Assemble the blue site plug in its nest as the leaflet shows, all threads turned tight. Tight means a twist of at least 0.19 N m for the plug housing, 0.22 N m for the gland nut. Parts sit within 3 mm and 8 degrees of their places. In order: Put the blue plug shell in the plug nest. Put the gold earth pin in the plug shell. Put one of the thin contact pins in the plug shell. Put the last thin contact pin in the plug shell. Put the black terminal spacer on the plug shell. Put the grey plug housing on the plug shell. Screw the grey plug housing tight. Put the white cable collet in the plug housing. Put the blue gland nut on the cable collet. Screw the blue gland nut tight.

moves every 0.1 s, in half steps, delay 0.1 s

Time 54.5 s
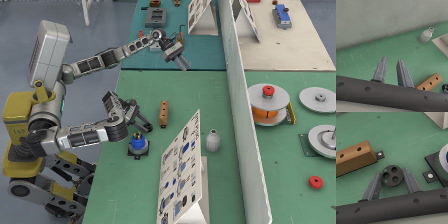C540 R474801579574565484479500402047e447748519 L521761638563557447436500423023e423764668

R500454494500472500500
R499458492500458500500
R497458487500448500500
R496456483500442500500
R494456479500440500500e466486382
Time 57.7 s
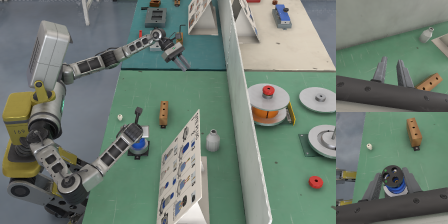C540 R464778549499564577600500502047e417757454 L521761638563557447436500423023e423764668

R500514500
R500520500
R500522500
R500518500
R500512500
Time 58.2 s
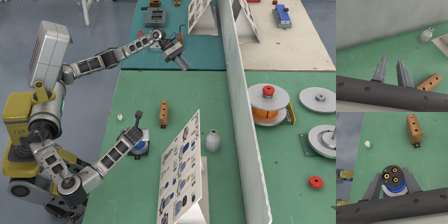C540 R464783549499564577600500502047e417758454 L521761638563557447436500423023e423764668

hold
hold
R500502500500500500516
hold
hold
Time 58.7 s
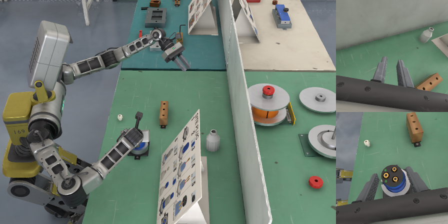C540 R464784549499564577600500501063e417759454 L521761638563557447436500423023e423764668

hold
R501488496
R502468488500502500500
R507458504500512500500
R516462534500526500500
R528468566500540500500
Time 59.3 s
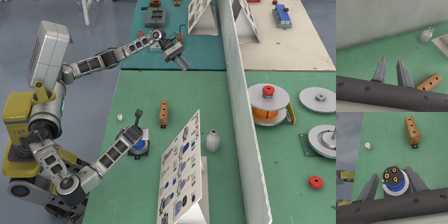C540 R465777549504564577600500495063e417756455 L521761638563557447436500423023e423764668

R543470583500552500500e545454543
R561472585500558500500e553440558
R580474575501558498500
R596480557501560498522
R610488537501560498500
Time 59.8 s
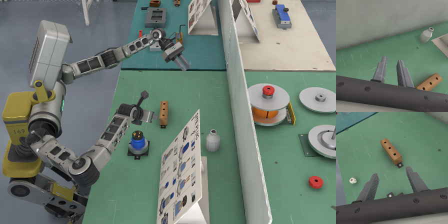C540 R481770570539564566586500449063e431742471 L521761638563557447436500423023e423764668

R616494517501560498500
R619500498500560500500
R620504481500560500500e529482571
R618510468500560500500
R612514453498560499500
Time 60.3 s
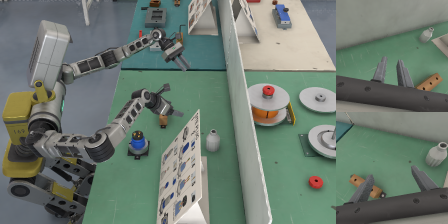C540 R512769571567564536547501412085e440737490 L521761638563557447436500423023e423764668

R607518441498560499500
R601520433498560499500
R594522428500560500500
R581520432500552500500
R560518444498542499500
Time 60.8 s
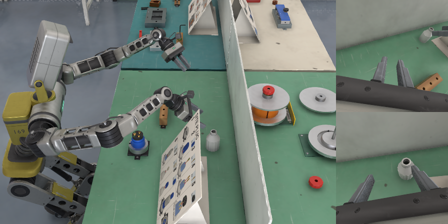C540 R539774555576564496495501400085e446741509 L521761638563557447436500423023e423764668

R538512461498528499500
hold
R504504493
hold
hold
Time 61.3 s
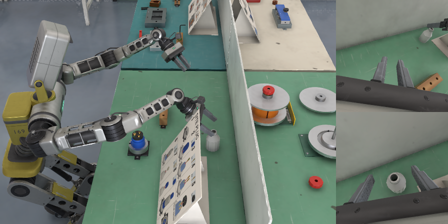C540 R546776549575564484479500402085e447744515 L521761638563557447436500423023e423764668

hold
hold
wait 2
R503520497
R505540497
R507550498
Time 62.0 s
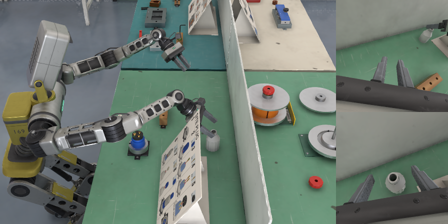C540 R546780548575564484479500402085e447746515 L521761638563557447436500423023e423764668

R507550501
R507550501
R508550499500500503500
R507544498
R506538500500500500500
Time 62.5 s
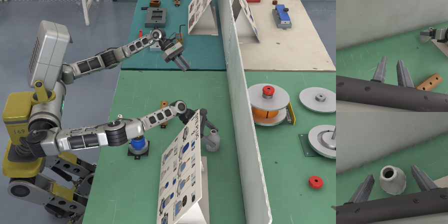C540 R548793548574565484479500402085e448753517 L521761638563557447436500423023e423764668

R503522500
R500508500
hold
hold
hold
R500498500500500500460
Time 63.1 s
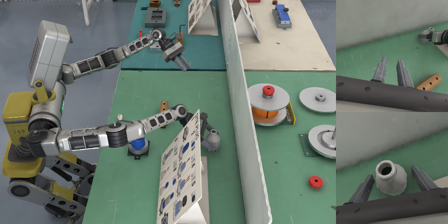C540 R549796548575565483478500402085e448754517 L521761638563557447436500423023e423764668

hold
R500500500
hold
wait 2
R495478506500496500500
R486456514500492500500
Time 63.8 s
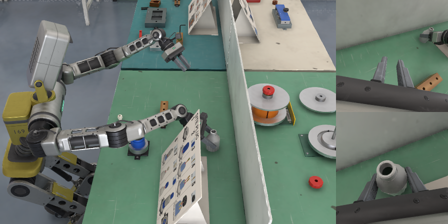C540 R549796548574565484479500402058e448753516 L521761638563557447436500423023e423764668

R466444531500478500500
R446446549500466500500e489450441
R433444558500458500500
R426444560500456500500
R420448558502454501500
